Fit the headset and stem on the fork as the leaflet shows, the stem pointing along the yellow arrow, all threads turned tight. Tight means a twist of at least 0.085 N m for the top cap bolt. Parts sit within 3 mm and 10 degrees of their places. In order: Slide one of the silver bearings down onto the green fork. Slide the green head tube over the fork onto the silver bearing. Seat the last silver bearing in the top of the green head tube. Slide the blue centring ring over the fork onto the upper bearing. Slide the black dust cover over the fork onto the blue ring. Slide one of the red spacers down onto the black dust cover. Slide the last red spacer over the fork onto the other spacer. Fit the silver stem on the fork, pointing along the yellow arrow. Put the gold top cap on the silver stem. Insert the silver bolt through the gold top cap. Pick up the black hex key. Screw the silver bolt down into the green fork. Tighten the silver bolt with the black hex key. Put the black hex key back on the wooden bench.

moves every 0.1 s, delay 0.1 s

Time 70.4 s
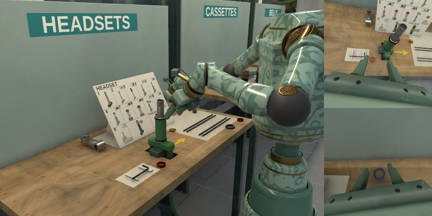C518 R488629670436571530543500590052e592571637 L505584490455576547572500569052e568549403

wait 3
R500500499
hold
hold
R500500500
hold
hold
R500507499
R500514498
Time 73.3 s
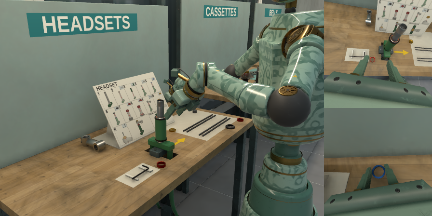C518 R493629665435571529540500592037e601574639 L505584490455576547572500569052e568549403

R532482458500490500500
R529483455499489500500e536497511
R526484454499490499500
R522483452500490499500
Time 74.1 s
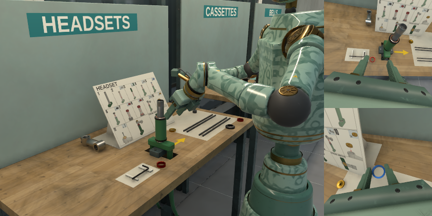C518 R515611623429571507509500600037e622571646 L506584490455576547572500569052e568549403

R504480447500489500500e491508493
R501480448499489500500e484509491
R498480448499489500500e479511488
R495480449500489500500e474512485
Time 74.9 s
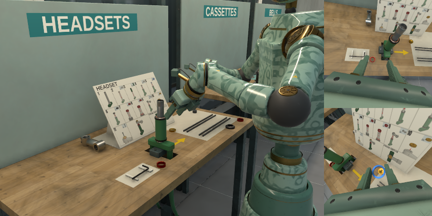C518 R514595580431571485479499598037e601581632 L505584490455576547572500569052e568549403

R485481452499490500500e461503472
R483481453500491500500e461500471
R482480452500491500500e461496469
R481480453500490500500e463493469
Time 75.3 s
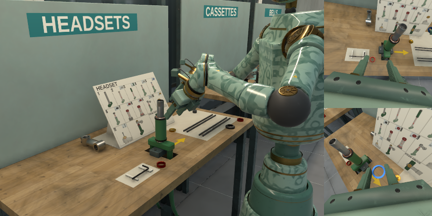C518 R507587558434571475465500594037e584581618 L505584490455576547572500569052e568549403

R480481453500490500500e465490469
R478481454499491500500e466487468
R478481455499492500500e469485468
R479484458499492501500e473484470
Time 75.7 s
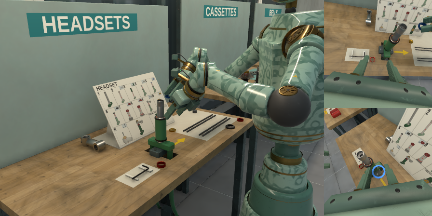C518 R499578537439571466452500587037e569575603 L505584490455576547572500569052e568549403

R481488465499493501500e480485475
R487496477499495501500
R493504488
R497505496500499500500
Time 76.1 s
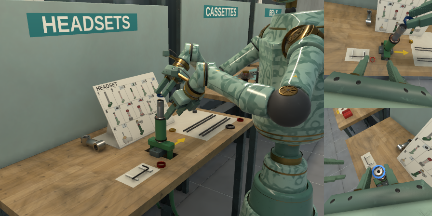C518 R492575523442571460444500583037e564571595 L505584490455576547572500569052e568549403

hold
hold
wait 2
R501500501
R501500502
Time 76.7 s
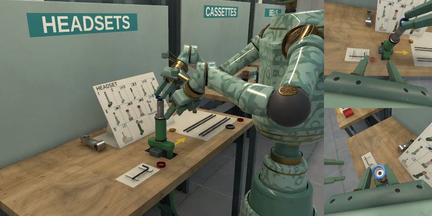C518 R492576523442571460443500582037e564571595 L505584490455576547572500569052e568549403

hold
hold
hold
R501502500
R501505500
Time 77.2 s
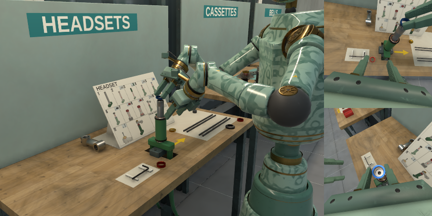C518 R492576523442571460443500582037e564571595 L505584490455576547572500569052e568549403

R500507500
R500509500
R500516500
R500522501
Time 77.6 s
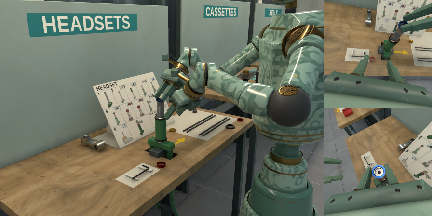C518 R492580523442571460443500582037e566573596 L505584490455576547572500569052e568549403

R501525501
R500525500
R500521500e508509498
R500516501
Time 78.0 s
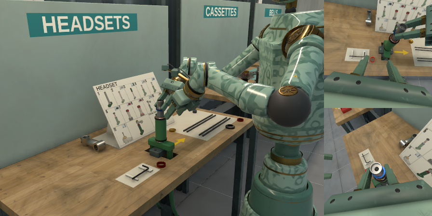C518 R492591523442571460443500582037e570577596 L505584490455576547572500569052e568549403

R500510500
R500507501
hold
hold
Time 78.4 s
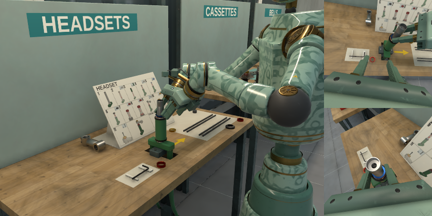C518 R492595523442571460443500582037e571578596 L505584490455576547572500569052e568549403

R500500500
hold
R500499500500500500516
hold
hold
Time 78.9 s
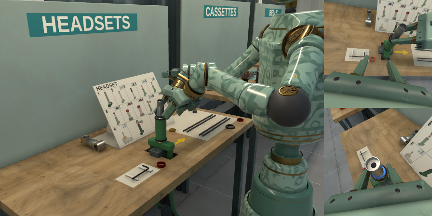C518 R492595523442571460443500582053e571578596 L505584490455576547572500569052e568549403

hold
R502499501
R506497504
R512494508
R522491517
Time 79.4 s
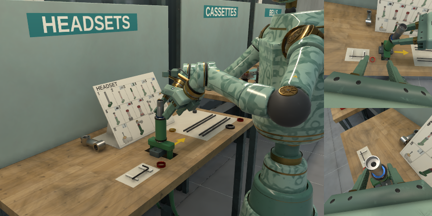C518 R494595524442571460443500582053e572578598 L505584490455576547572500569052e568549403

R531490525500501500500
R528486534e518504529
R521481541501501498500e514497532
R516479543501502498500e510491533
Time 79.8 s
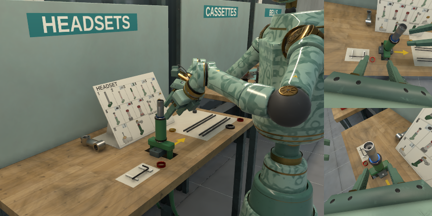C518 R504589537441571461444500583053e578580612 L506584490455576547572500569052e568549403

R515479544501502498500e510488535
R515479544501501498500e511485536
R515478544502501498500e512482536
R515477545502502498500e513480535
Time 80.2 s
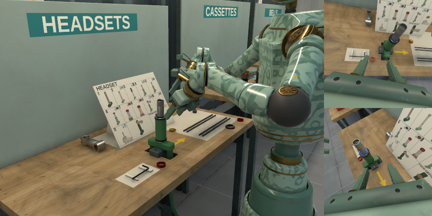C518 R510579557442573463446500584053e583573627 L505584490455576547572500569052e568549403

R515478544501502498500
R515479544501502498500
R514478544501502498500
R514478543501501498500e522476529
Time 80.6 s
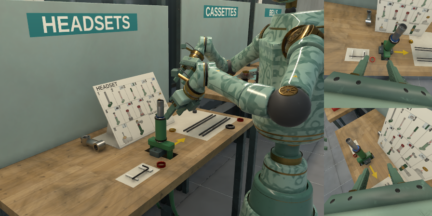C518 R516570577443575466449500586053e591563643 L505584490455576547572500569052e568549403

R513480539501501498500e522478524
R510485530e518482518
R506490519e512488511
R503495509e506495505
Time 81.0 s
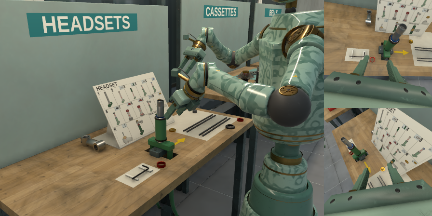C518 R520562592444576468450500587053e598556651 L506584490455576547572500569052e568549403

hold
R500500500501501500500
hold
hold
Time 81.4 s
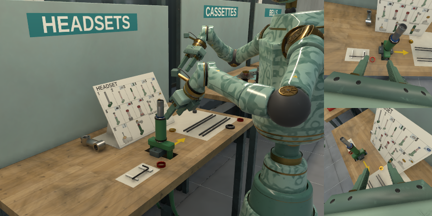C518 R520561593444576469451499587053e599555652 L505584490455576547572500569052e568549403

hold
B495496494
B487490484
B478484474
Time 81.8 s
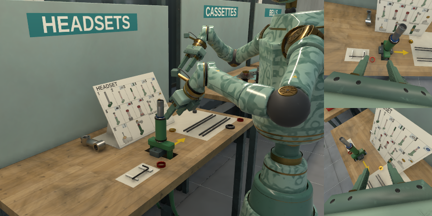C518 R522562595444577470452499588053e604555654 L506584492456576547573500568052e568549406

B471478466
B466474459
B464473457
B465474458
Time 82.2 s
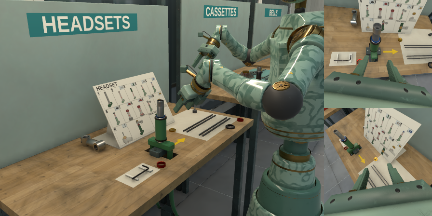C518 R546562614440577476462500593053e636555664 L519584514462576552580500559052e570549422

B468477462
B474481468
B482486477
L498500499500501499500 B490492488
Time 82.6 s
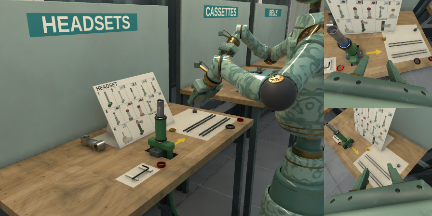C518 R571561630438576483472499596053e662555669 L533584533467576556586501550052e574549435

hold
L498501499500500500500
hold
hold
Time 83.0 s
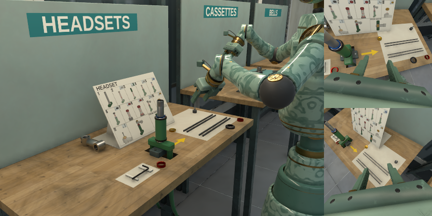C518 R573561631438577483474499596053e664555669 L534584535468577556587500549052e574549436

R502499501
hold
L500500499
hold
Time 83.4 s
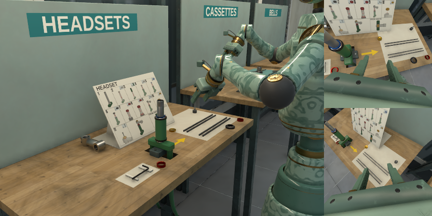C518 R574561631438577483474500596053e664555669 L534584535468577556587500549052e574549436

hold
L501500501500500500512
L505503505
L511508512500501500500
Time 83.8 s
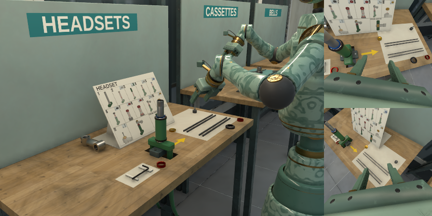C518 R574561631438577483474499596053e664555669 L536585537468577556587500549064e574550436

L520515522500503500500
L528521530500504500500
L531524534500504500500
L532524535500504500500
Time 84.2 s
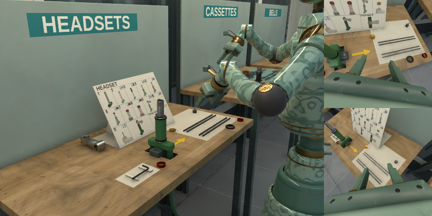C518 R574561631438577483474499596053e664555669 L546593549472577558590500544064e572560446

L533524535501504500500
L533524536501504500500
L532524536500504501500e510532535
L533524536500504500500e514530535
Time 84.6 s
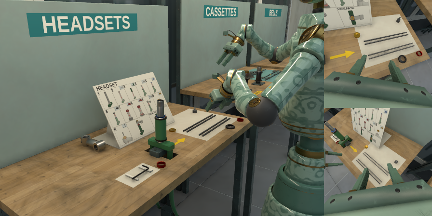C518 R574561631438577483474499596053e664555669 L561605567475576560593500538064e574574461

L533524535501504500500
L533524535501504500500
L533525534500504500500
L532525535500504500500
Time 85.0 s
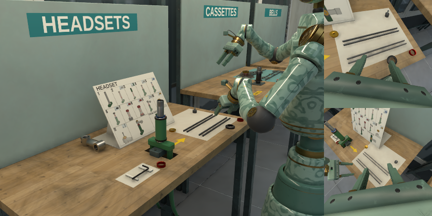C518 R574561631438577484474499596053e664555669 L573615582478576561594500533064e580584476

L530527532500504500500
L527528528501504500500
L517524518e515510515
L508518507
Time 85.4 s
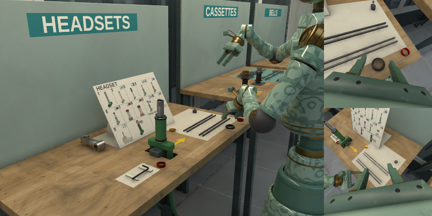C518 R574561631438577483474500596053e664555669 L583626594481576563596500528064e586589488

L502511501500500500500
hold
hold
hold
hold
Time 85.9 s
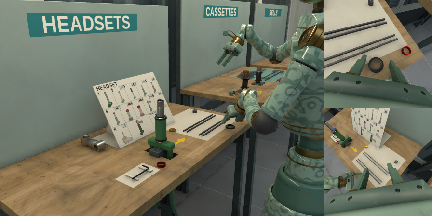C518 R574561631438577483474499596053e664555669 L584629595481576563596500528064e587590488

L500506499
L500512499
L499513499
L500511499
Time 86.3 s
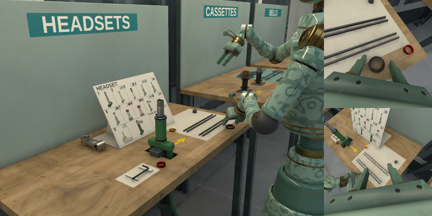C518 R574561631438577483474500596053e664555669 L584633594481576563596500528064e588590488

hold
hold
L500500500
L500500500500500500460
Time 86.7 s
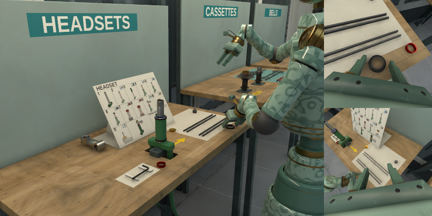C518 R574561631438577483474499596053e664555669 L584635594481576563596500528064e588590488

L501500500500500500460
L501499500500500500460
L500499500500500500490
L500500500500500500490
L500500500500500500490
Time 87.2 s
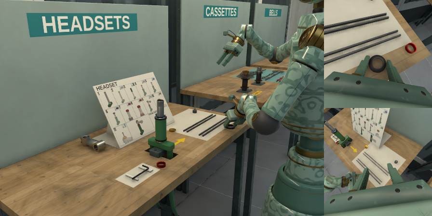C518 R574561631438577483474500596053e664555669 L584635594481576563596500528048e588590488

hold
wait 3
L500492499
L497483498500499500500
L487474491500497500500
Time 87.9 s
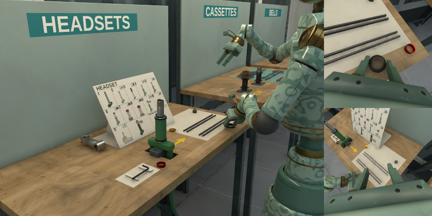C518 R574561631438577483474500596053e664555669 L583632594481576563596500529048e587590487

L476468483500494500500
L468469478500491500500e489493483
L464471475500490500500e490492481
L462472474500490500500
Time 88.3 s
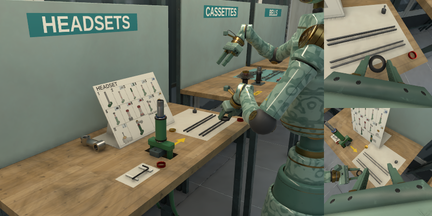C518 R574561631438577483474500596053e664555669 L571618584474576560592500540048e582586480

L462472473500490500500
L461472473500489500500
L461473473500489500500
L461473473500490500500
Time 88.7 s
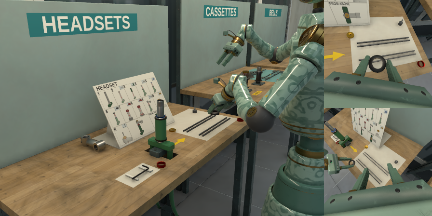C518 R574561631438576483474500596053e664555669 L554606572465576555584500554048e576580471

L462474473500490500500e489485484
L461474473500490500500e490486485
L461475472500489500500
L461475472500489501500
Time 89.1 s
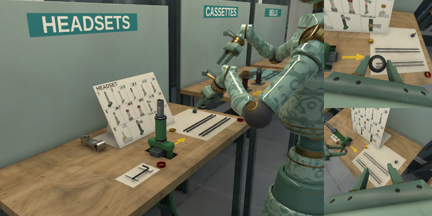C518 R574561631438577483474500596053e664555669 L535593557456575548573499568048e572573463

L461476472499490501500
L460476471499490500500
L461477471500490500500
L461478472500490500500
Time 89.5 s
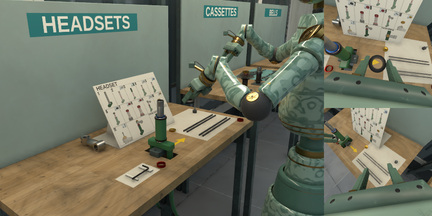C518 R574561631438577483474500596053e664555669 L520585546450576542564500577048e568564457

L460478471500490500500
L459478470500490501500e495487494
L461480471500490501500
L464483473500490500500
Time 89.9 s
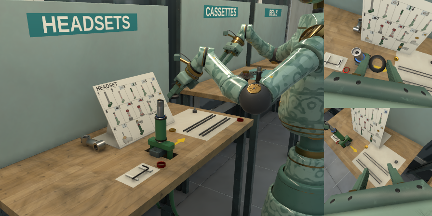C518 R574561631438577483474500596053e664555669 L503576533444576534551500586048e565557453

L468486476500491500500
L479496484500494501500
L490504492
L496504497
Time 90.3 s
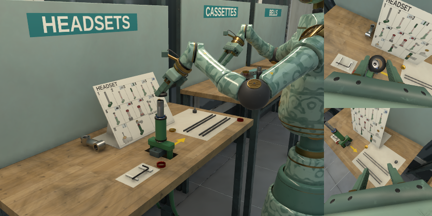C518 R574561631438577483474500596053e664555669 L493574525441575528543500590048e564555453

L499501499
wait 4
L501499500
hold
L501499500
hold
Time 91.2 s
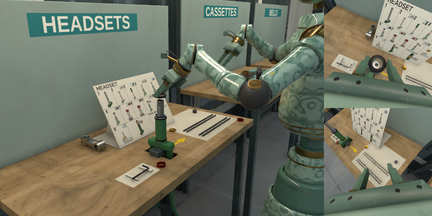C518 R574561631438577483474500596053e664555669 L493574525441575528543500590048e564555453

hold
L500503500
L500506500
L501508500
L501508500
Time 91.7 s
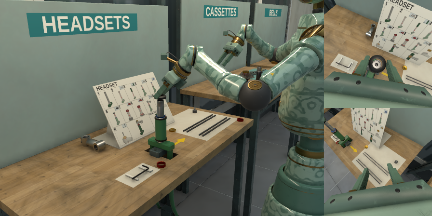C518 R574561631438577483474500596053e664555669 L493576525441575528543500590048e565556452

L501508500
L500509500
L500515500
L501522500
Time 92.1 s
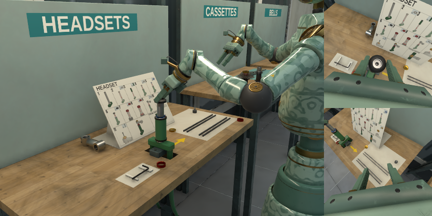C518 R574561631438577483474500596053e664555669 L493581525441575528543500590048e566558452

L501525500
L500524500
L500520500
L501515500
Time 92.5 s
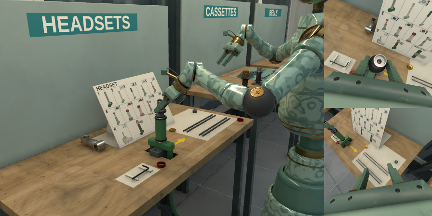C518 R574561631438577483474500596053e664555669 L493591525441575529543500590048e568562452

L501511500
L500507500
hold
L501500500500500499500
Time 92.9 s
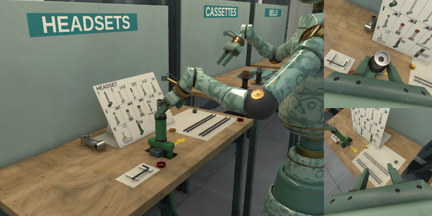C518 R574561631438577483474499596053e664555669 L493595525441575528543500590048e569563452

hold
hold
L500500500500500500516
hold
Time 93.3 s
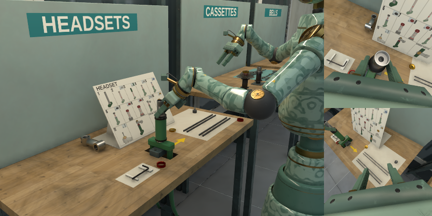C518 R574561631438577483474499596053e664555669 L493595525441576528543500590064e569563453

hold
hold
L502499499
L507496496
L515494493500500500487e507500489
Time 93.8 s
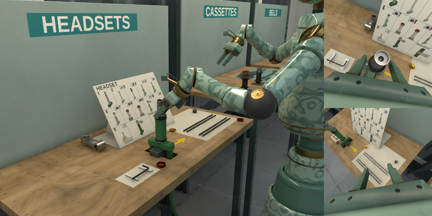C518 R574561631438577483474500596053e664555669 L494594524441576528543500590064e570562451

L530495493500501500500
L543498498500504500500
L545504514500508500500
L543510532500511500500
